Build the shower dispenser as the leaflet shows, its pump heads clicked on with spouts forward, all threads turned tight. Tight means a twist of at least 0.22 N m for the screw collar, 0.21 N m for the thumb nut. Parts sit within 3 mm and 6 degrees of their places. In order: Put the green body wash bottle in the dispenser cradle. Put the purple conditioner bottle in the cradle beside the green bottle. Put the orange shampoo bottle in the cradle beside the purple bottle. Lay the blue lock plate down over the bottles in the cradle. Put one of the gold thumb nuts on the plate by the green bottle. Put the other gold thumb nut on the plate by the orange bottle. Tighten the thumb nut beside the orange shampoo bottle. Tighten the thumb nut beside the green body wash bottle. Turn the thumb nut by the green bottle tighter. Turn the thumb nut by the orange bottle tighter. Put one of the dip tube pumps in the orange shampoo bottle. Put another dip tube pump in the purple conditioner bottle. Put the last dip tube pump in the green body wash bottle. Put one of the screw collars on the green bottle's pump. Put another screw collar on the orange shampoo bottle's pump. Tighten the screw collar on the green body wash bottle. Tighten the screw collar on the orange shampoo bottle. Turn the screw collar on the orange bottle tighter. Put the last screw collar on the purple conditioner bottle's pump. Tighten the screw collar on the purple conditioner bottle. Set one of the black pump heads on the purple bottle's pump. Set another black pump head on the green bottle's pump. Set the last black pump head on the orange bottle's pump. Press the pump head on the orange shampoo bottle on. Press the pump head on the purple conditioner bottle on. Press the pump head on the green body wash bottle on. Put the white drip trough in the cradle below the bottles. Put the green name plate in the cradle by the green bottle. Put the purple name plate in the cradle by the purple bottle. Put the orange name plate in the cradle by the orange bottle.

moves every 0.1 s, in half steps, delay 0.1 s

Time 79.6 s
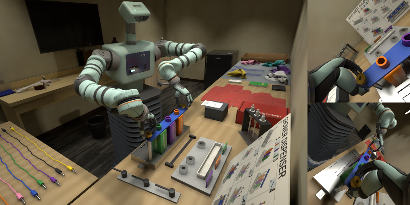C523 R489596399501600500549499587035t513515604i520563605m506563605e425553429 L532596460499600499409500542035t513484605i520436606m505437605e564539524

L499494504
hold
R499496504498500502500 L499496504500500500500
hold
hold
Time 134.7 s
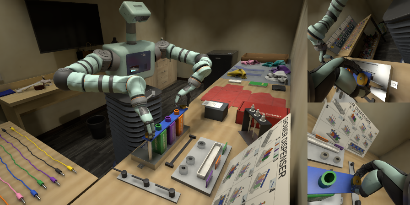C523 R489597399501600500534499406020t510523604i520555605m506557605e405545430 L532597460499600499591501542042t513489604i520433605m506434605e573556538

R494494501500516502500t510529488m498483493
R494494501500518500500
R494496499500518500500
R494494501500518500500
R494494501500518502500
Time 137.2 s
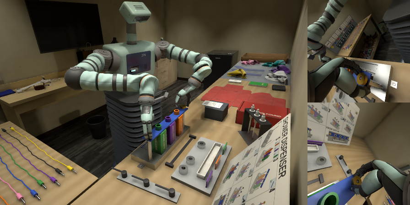C523 R490597399501600499482499402020t511523604i521554605m508559605e418544428 L532597460499600499591501542042t513489604i520433605m506434605e573556538

R490496502502520500500
R490494502500520502500
R490496502500522502500t514530486
R487496505500520502500t498527487i497486495m497481493
R488494510500518500500t492513494
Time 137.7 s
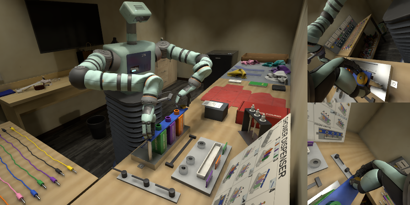C523 R490597398501600499464499407000t525544596i519548603m507554604e423543427 L532597460499600500591501542042t513489604i520433605m506434605e573556538

R491492516i499488496
Ri499488496m498487495
Rt492507497i499487495m498486494
Rt491508497i498486495m499486494
Rt494507497 Lt500497500i500503500m500502500
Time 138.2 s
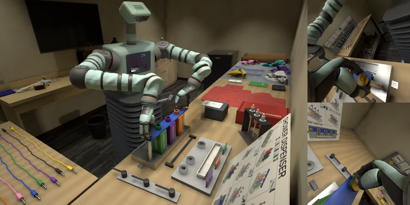C523 R489597397501600498458499409000t525547596i519548604m504549604e424542427 L532597460499600500591501542042t513489604i520433605m506434605e573556538

R499496516t492498502i499494498m501494497 L500496508500496500500t500496500i500502500
Rt491479507i500508500m500507500 L500496508500490500500t500485499i500507500m500507499
R501496516502500502500t490466509i501517501m500516501 L499496506500480500500t500497500i500501500m500501500
Rt489461509i501517501m501518501 L499496506500466498500t500502500
Rt486456507i500512500m501513500 L499496506500440498500t500505501
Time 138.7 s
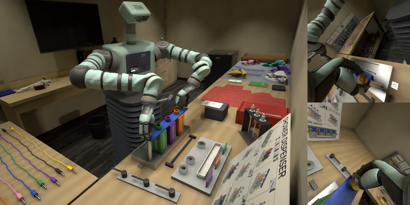C523 R489597397501600498457499410004t527542598i520559605m505559605e424542427 L532597460500600500585500552031t513482604i520438605m506438605e575555541

R497500517t482455504m500505500 L499494506498418500500
Rt479453502 L499494506498412500500
Rt474451499 L499494506498412500500
Rt478471496 L499496504498410500500
R500496502t499507501 L500496500500414502500
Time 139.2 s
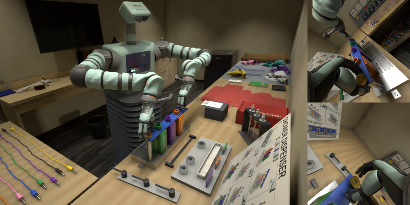C523 R488597399501600499457499410056t511498603i520567605m505567605e424542427 L531597461500600500533500595037t513486605i520436605m506436605e579550545

R500480498t507520504 L501496496500446502500
R500462500502498500500t509520503 L499498496498482500500
R500452502500488500500 L500498502
R498450500498478500500
R496458499500470500500t501502500
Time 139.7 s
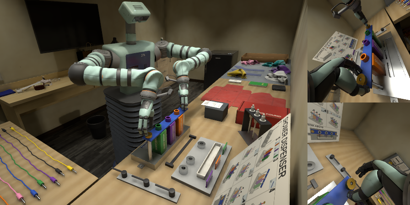C523 R489590399501600499461500408044t512510604i520567605m505567605e423539427 L532597460500600499492501600037t513486605i520436605m506436605e577548542

R495470497500466500500
R497474494500466500500
R497474494500466500500
R497474494500466500500
R497474496500466500500
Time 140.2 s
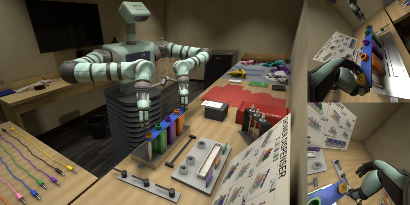C523 R488582397501600499491499400043t512512604i520567605m505567605e414537428 L532597460500600499492501600037t513486605i520436605m506436605e577548542

R495472497500466500500
R495474497500466500500
R497474496500466500500
R497474494500466500500
R497472494500464500500
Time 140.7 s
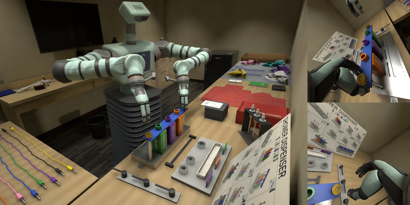C523 R487576395501600500524500403043t512512604i520567605m505567605e406537429 L532597460500600499492501600037t513486605i520436605m506436605e577548542

R495472497500464500500
R495474497500466500500
R497474496500466500500
R497474496500468500500
R497476496500470500500
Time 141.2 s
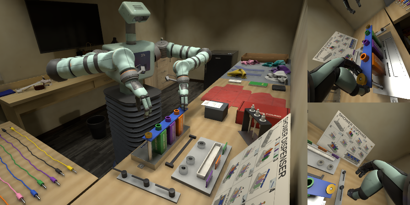C523 R486569393500600500555500417043t512512604i520567605m505567605e401535431 L531597460500600499492501600037t513486605i520436605m506436605e577548542

R498480498500476500500
R498484500500482500500
hold
hold
hold
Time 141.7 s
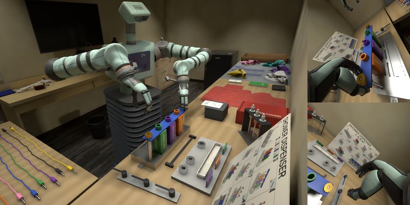C523 R485565392500600500570500429043t512512604i520567605m505567605e399535431 L532597460500600499492501600037t513486605i520436605m506436605e577548542

hold
hold
R501496504
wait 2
R501496504 L499496504502500500500t500495499i500502500m500502500
Lt500493499i500505500m500504500
L501496504502500500500t500494500m500504500
L501496504t500496500i500505500m500504500
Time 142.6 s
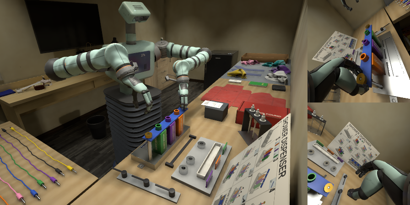C523 R486565392500600500570500429043t512512604i520567605m505567605e399535431 L531597461500600500492500600030t513481604i520439605m506439605e577548542

L501496504500506500500t500497500i500505500m500504500
L501496504500514500500t500499500m500504500
L501496504500526500500t500495499i500502499m500502499
L499498504500542500500t501483495i499508497m499507497
L497498505500562502500t503472489i498514495m499512495
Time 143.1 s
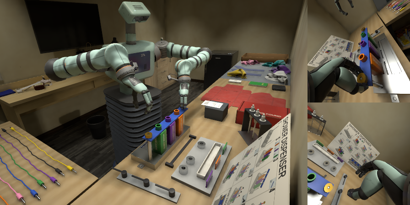C523 R486565392500600500570500429043t512512604i520567605m505567605e399535431 L532597461500600501508499600024t513479604i520442605m505442605e578548543

L499496504498572502500t503471488i498516495m500513495
L498496502498548500500t502472488m500515494
Lt499476490i498513496m500513495
Lt497480493i499510498m500510497
Lt496477491i499512497m501511496
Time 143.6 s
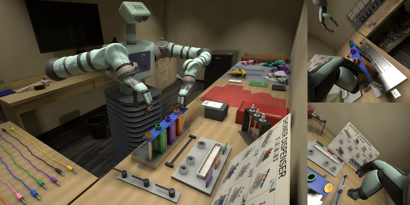C523 R486565392500600500570500429043t512512604i520567605m505567605e399535431 L532597461500600501545500589019t517476604i520444605m504444604e579549545

L500496502500502500500t497472488i498514496m501513495
L500496502500508500500
L498496502500514500500
L498496502500518500500t496472488
L500496502498518500500
L500496502498518500500
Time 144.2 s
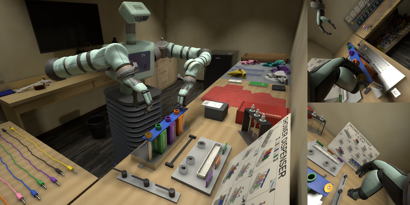C523 R486565392500600500570500429043t512512604i520567605m505567605e399535431 L531597461500600501553499585019t517476604i519445605m505444605e578550544

L500496502500518500500
L498496502500518500500t493473488i499514495
L498496502500518500500
hold
Lt491473488
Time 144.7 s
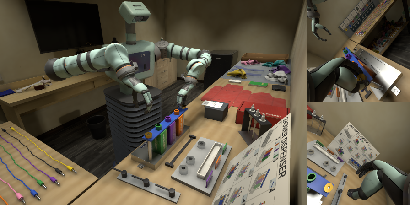C523 R486565392500600500570500429043t512512604i520567605m505567605e399535431 L531597461499600500566500575018t519476604i519445605m505444604e578551544

hold
hold
L501496504500510500500t490472488i499513496
L501496504500518500500
L500496502500518500500t489473488
L500498502500518500500t488473487
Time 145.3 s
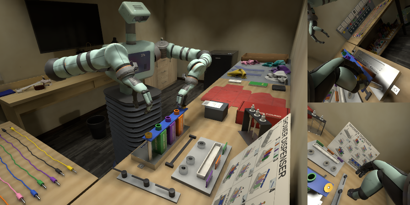C523 R486565392500600500570500429043t512512604i520567605m505567605e399535431 L531597461499600501571500571018t519475604i520445605m505444605e577552543

L502498502500520500500i498510496
L502496502500520500500
L506496497500518500500t489475488i498505498m499514494
L505496495500516500500
hold
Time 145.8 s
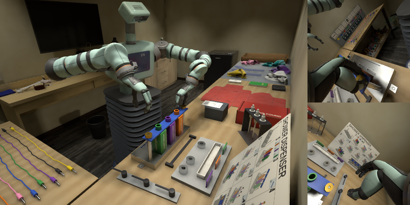C523 R485565393501600500570500429043t512512604i520567605m505567605e399535431 L531597462499600501582500558014t516473603i520450603m506443605e576554541

L505496493498504498500
hold
Lt500475489i499508497
hold
L505496495500508500500
